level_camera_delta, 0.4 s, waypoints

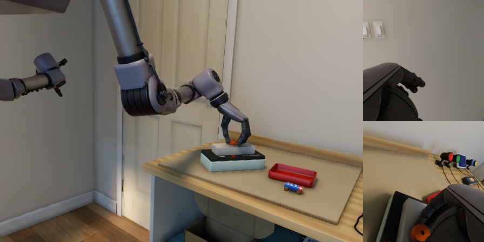R 192 249 955, -1 100 0, 100 1 -9, 21, tips 15 29 124, 22 65 125, 5 65 125, -12 61 122, -31 62 110. L -587 146 1309, 9 78 62, 87 24 -44, 96, tips 15 12 123, 26 -105 124, 5 -106 125, -16 -106 122, -40 -102 103. Base. Camera 1151, 1 20 98, 100 -5 0

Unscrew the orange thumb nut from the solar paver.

R500499500500387500485t501518494i499490497m500493498r500498500l500499500 L501500500 B499501500
